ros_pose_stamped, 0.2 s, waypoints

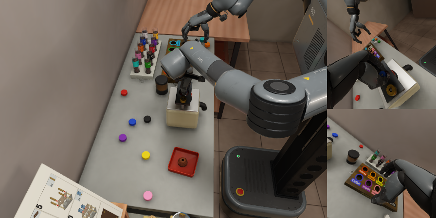R 490 -260 996, 1 0 -100, 100 -1 1, 73, tips 17 2 123, 28 91 125, 6 91 125, -13 40 67. L 508 49 977, 0 2 -100, 13 99 2, 16, tips 19 -30 123, 25 -62 125, 6 -61 124, -14 -43 56. Base. Camera 472 717 1642, 12 -64 -76, -99 -16 -2
right_pose: {position: {x: 0.4902, y: -0.2603, z: 0.9962}, orientation: {x: 0.709, y: 0.705, z: 0.005, w: 0.004}}
right_gripper: {position: 0.0726}
right_thumb: {thumb_x: 0.0168, thumb_y: 0.0019, thumb_z: 0.1235}
right_index: {index_x: 0.0276, index_y: 0.0906, index_z: 0.1247}
right_middle: {middle_x: 0.0056, middle_y: 0.0913, middle_z: 0.1247}
right_ring: {ring_x: -0.0131, ring_y: 0.0403, ring_z: 0.0667}
left_pose: {position: {x: 0.5084, y: 0.0487, z: 0.9769}, orientation: {x: -0.066, y: -0.998, z: -0.009, w: 0.001}}
left_gripper: {position: 0.0158}
left_thumb: {thumb_x: 0.0188, thumb_y: -0.0296, thumb_z: 0.1235}
left_index: {index_x: 0.0249, index_y: -0.0624, index_z: 0.1251}
left_middle: {middle_x: 0.0056, middle_y: -0.0613, middle_z: 0.1240}
left_ring: {ring_x: -0.0136, ring_y: -0.0428, ring_z: 0.0563}
base: {forward: 0.0000, left: 0.0000, turn_left: 0.000}

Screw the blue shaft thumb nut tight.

right_pose: {position: {x: 0.4903, y: -0.2603, z: 0.9959}, orientation: {x: 0.709, y: 0.705, z: 0.005, w: 0.004}}
right_gripper: {position: 0.0729}
right_thumb: {thumb_x: 0.0171, thumb_y: 0.0018, thumb_z: 0.1235}
right_index: {index_x: 0.0276, index_y: 0.0912, index_z: 0.1246}
right_middle: {middle_x: 0.0056, middle_y: 0.0918, middle_z: 0.1247}
right_ring: {ring_x: -0.0133, ring_y: 0.0403, ring_z: 0.0668}
left_pose: {position: {x: 0.5071, y: 0.0481, z: 0.9757}, orientation: {x: -0.178, y: -0.984, z: -0.007, w: 0.006}}
left_gripper: {position: 0.0010}
left_thumb: {thumb_x: 0.0166, thumb_y: -0.0442, thumb_z: 0.1188}
left_index: {index_x: 0.0238, index_y: -0.0533, index_z: 0.1228}
left_middle: {middle_x: 0.0056, middle_y: -0.0563, middle_z: 0.1224}
left_ring: {ring_x: -0.0135, ring_y: -0.0431, ring_z: 0.0563}
